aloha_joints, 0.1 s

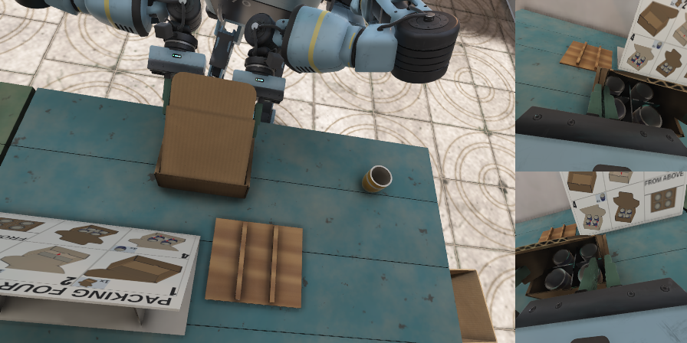R joints 124 34 -91 137 26 -92 92, 519 -78 124, 87 15 -46, 17 -99 0, 14. L joints 146 20 -113 133 41 -100 125, 511 94 118, 89 14 -44, 16 -99 1, 2. Torso joints 294. Base. Camera 879 104 697, -44 4 -90, -23 96 16
[2.550, 0.350, -1.977, 2.330, 0.716, -1.753, 2.187, 0.02, 2.162, 0.601, -1.596, 2.387, 0.459, -1.606, 1.609, 0.13, 0.294, 0.000, 0.000, 0.000]

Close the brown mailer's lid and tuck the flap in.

[2.549, 0.347, -1.978, 2.326, 0.716, -1.755, 2.188, 0.00, 2.193, 0.616, -1.522, 2.427, 0.628, -1.645, 1.585, 0.40, 0.294, 0.000, 0.000, 0.000]
